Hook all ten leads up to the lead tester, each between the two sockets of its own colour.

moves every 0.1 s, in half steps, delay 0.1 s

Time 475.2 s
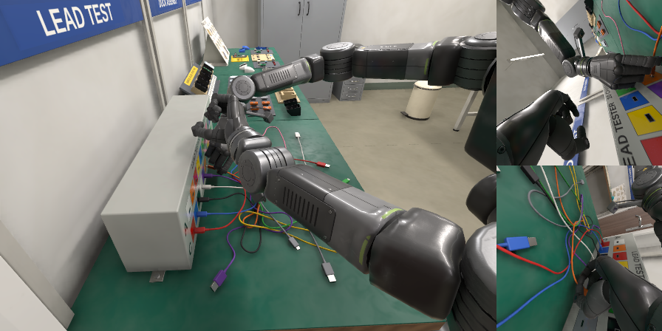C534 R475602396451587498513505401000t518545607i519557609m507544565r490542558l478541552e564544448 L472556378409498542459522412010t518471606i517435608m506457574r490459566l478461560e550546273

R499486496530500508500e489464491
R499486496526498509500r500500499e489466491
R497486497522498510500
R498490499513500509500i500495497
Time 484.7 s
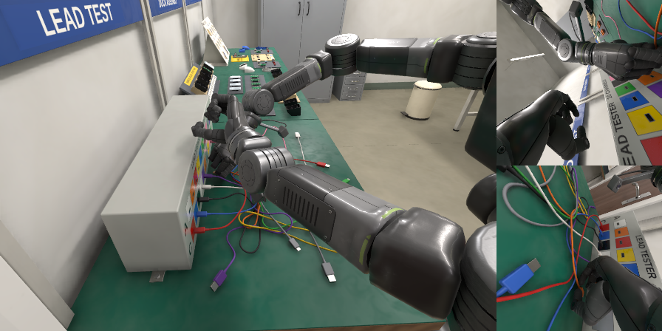C534 R478607398451587510479500402001t518534606i518557607m506544572r490540564l479539558e568541454 L472556378409498542459522412010t518471606i517435608m506457574r490459566l478461560e550546273

Rt500507497i501493497m500500497r500500497l501501498
Rt500505498i500495498m500500497l501500498
R499498498t500504498i500496498m500500497r500500497l500500498
Rm500500497l500500498
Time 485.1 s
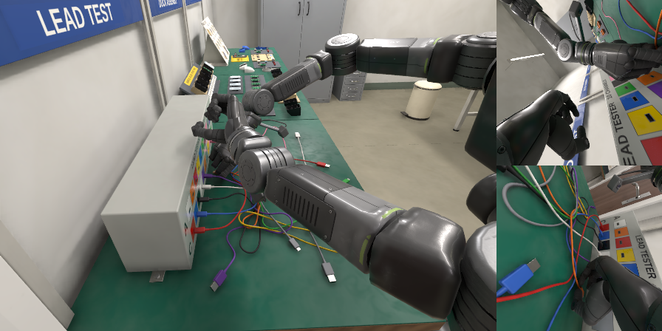C534 R478607398451587510479500402001t517534607i519557608m506544569r490540561l479540555e568541454 L472556378409498542459522412010t518471606i517435608m506457574r490459566l478461560e550546273

R498496499m500500497r500501498
Rm500501498l500501499
hold
hold
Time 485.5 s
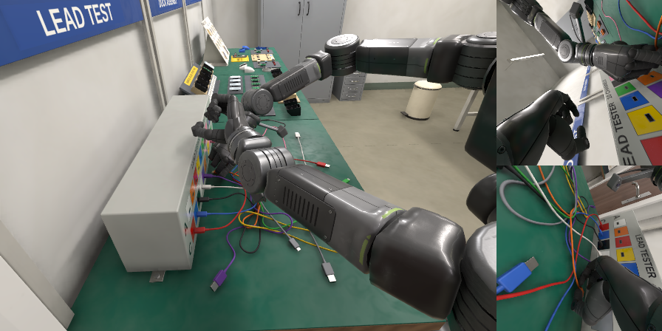C534 R478607398451587510480500402001t517534607i519557608m506544565r490541559l479540553e568541454 L472556378409498542459522412010t518471606i517435608m506457574r490459566l478461560e550546273

R500498500
hold
R501494498
R503484497
R502476499
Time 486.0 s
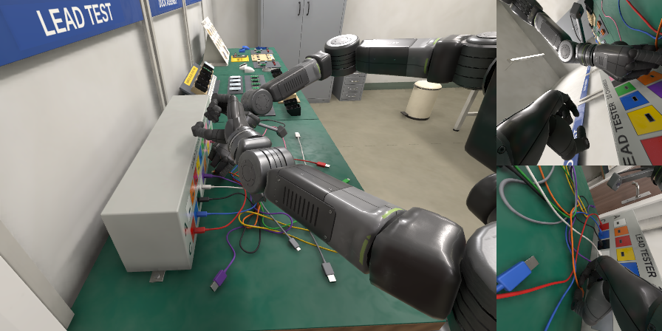C534 R477607398451587510479500402002t517534607i519557608m506545565r490541559l479541553e568541453 L472556378409498542459522412010t518471606i517435608m506457574r490459566l478461560e550546273

R502468499
R503464497e501482502
R503460497e501478502
R502468499
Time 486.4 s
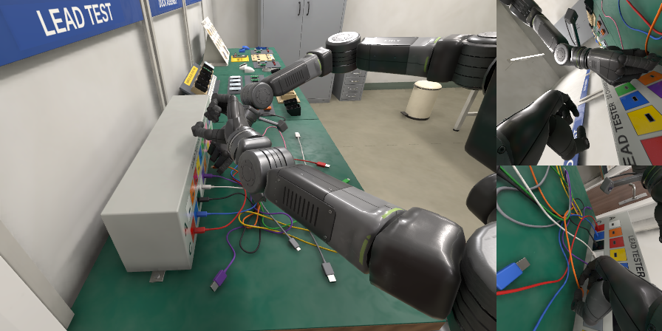C534 R477602398451587510480500402002t517534607i519557608m506545565r490541559l479541553e568539454 L472556378409498542459522412010t518471606i517435608m506457574r490459566l478461560e550546273

R502484499
hold
hold
hold
Rt501506497i501494497r499501500
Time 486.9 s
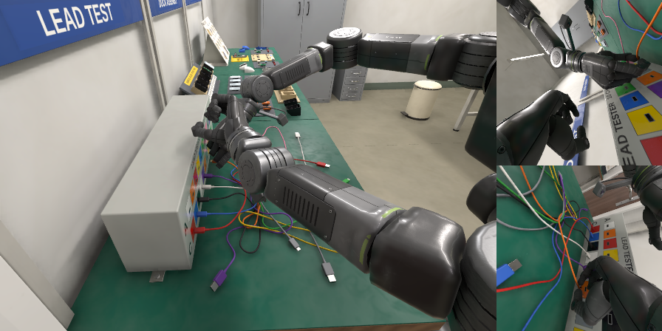C534 R477598398451587510479500402002t517534607i519557608m506545565r490541559l479541553e569536454 L472556378409498542459522412010t518471606i517435608m506457574r490459566l478461560e550546273

Rt501511495i502490495
R501498498500498500500t502516491i503485491r500501499
R501498498500496500500i503485490m500500499l500501499
R503498497500494500500t502517491i503484490m500500498r500501498
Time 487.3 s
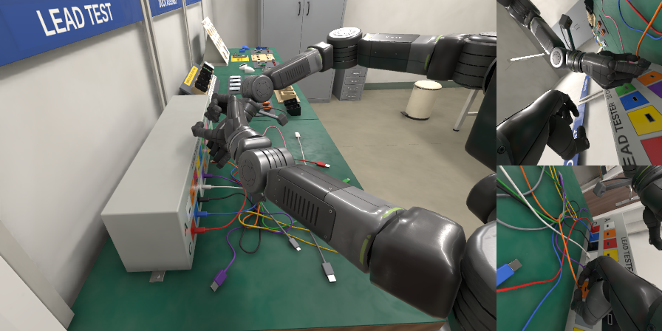C534 R477598398451587510480500402001t518534607i519557609m506545565r490542558l478541553e569537454 L472556378409498542459522412010t518471606i517435608m506457574r490459566l478461560e550546273

R503498497l500501498
R501498498500496500500t502517490
R501498498500496500500
R501498496499494498500
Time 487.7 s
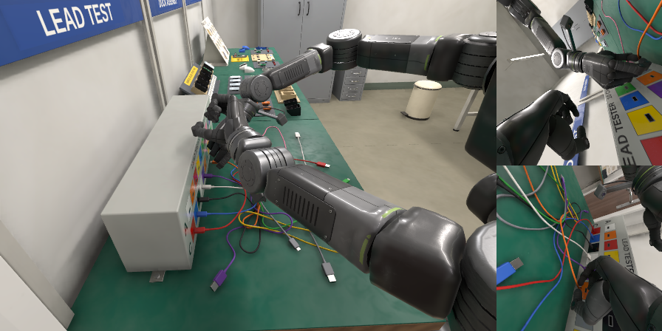C534 R477599398451587509483500401001t518534607i518557609m506545563r490543557l478542551e569537454 L472556378409498542459522412010t518471606i517435608m506457574r490459566l478461560e550546273

hold
R501498496502496499500
R503500497502494499500
R503498495500494500500
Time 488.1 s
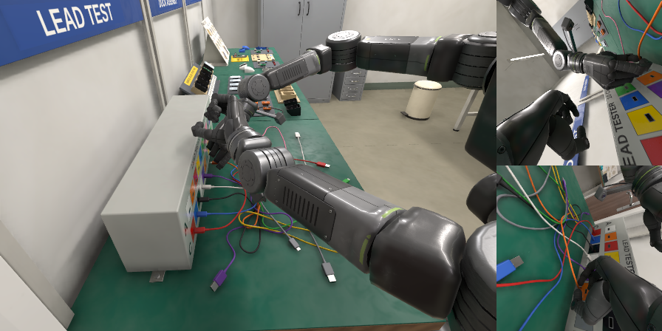C534 R477599397451587507486500401001t518534607i518557609m506545563r490543556l478542551e568538454 L472556378409498542459522412010t518471606i517435608m506457574r490459566l478461560e550546273

R503498497500496500500
R501498498500496500500
R501498498500496500500
R501498496499494498500
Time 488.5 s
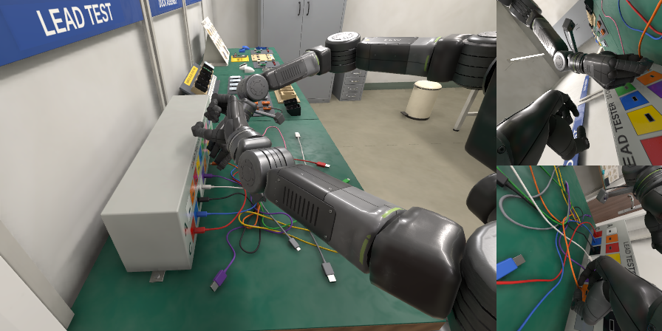C534 R477599397451587505489500401001t518534607i518557609m506545563r490543556l478542551e568539453 L472556378409498542459522412010t518471606i517435608m506457574r490459566l478461560e550546273

R501498496
R503500497500496500500
R503500497500496500500
R503498497500494500500
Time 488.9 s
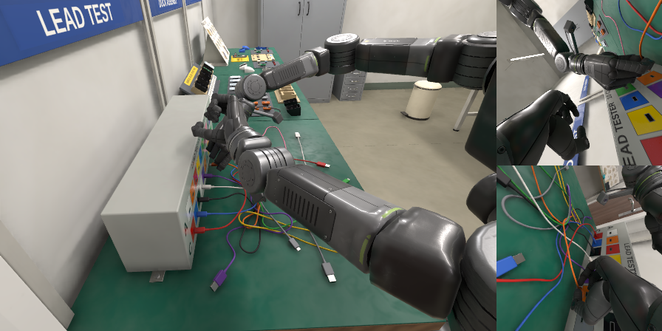C534 R477600397452588504493500400001t518534607i518557609m506545563r490543556l478542551e567540453 L472556378409498542459523412010t518471606i517435608m506457574r490459566l478461560e550546273

hold
R501498498500496500500
R501500496500496500500
R501500496500494500500
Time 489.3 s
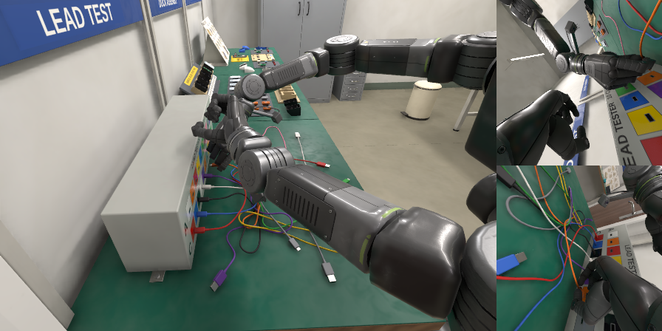C534 R477600396452588502496500400001t518534607i518557609m506545563r490543556l478542551e567541452 L472556378409498542459522412010t518471606i517435608m506457574r490459566l478461560e550546273

R501498496502494499500
R501498498
R503498497499496498500
R503498497499494498500
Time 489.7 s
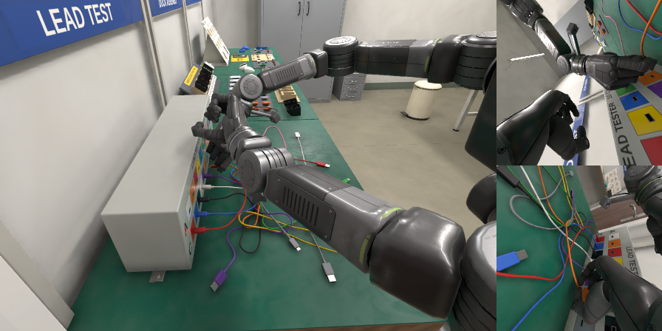C534 R477600396452588501499501400001t518534607i518557609m506545563r490543556l478542551e566541451 L472556378409498542459522412010t518471606i517435608m506457574r490459566l478461560e550546273

hold
R501498498500496500500
R501500498500496500500
hold
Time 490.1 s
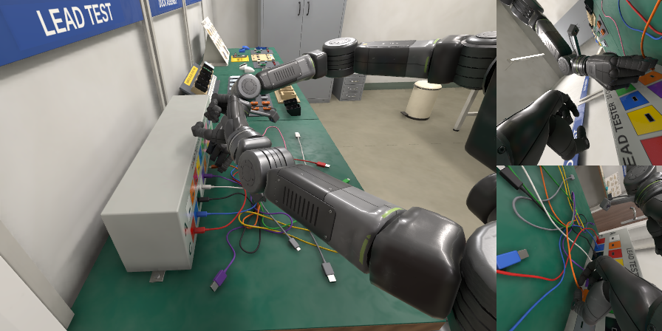C534 R477600395453588499502500400001t518534607i518557609m506545563r490543556l478542551e566542451 L472556378409498542459522412010t518471606i517435608m506457574r490459566l478461560e550546273

hold
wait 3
R501496498501498502500
hold
R501496498501498504500
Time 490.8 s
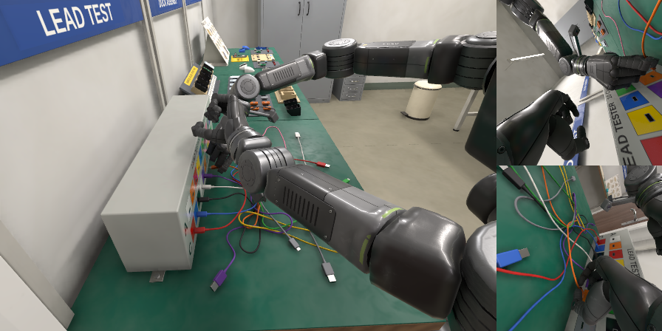C534 R477601395453588498504500400001t518534607i518557609m506545563r490543556l478542551e565542450 L472556378409498542459522412010t518471606i517435608m506457574r490459566l478461560e550546273

R501496498501498504500
R502496499501498504500
R502496499501498504500
R502496499501498504500
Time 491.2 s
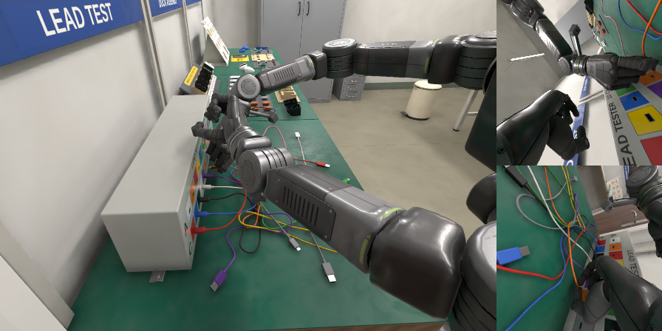C534 R477600395451587498506501400001t518534607i518557609m506545563r490543556l478542551e565543451 L472556378409498542459522412010t518471606i517435608m506457574r490459566l478461560e550546273

R501496498501498504500
R499496498501498504500
hold
R502496499501496502500
